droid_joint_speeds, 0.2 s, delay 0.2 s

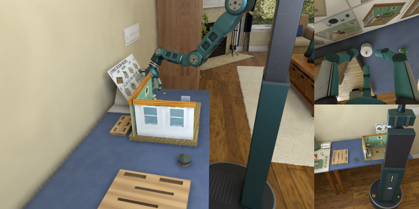R joints 13 30 66 37 -81 110, 574 -47 77, 0 0 -100, -56 -83 0, 48, tips 0 -33 153, 28 16 152, -28 16 152. Torso joints 738. Base. Camera -61 1133 631, 41 -80 -44, -90 -44 -5

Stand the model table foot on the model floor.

[0.00, 0.05, -0.44, 0.05, 0.34, -0.20, 0.67, 0.000, 0.000, 0.000, 0.000, 0.000, 0.000, 0.000, 0.000, 0.000, 0.000, 0.000, 0.000, 0.00]
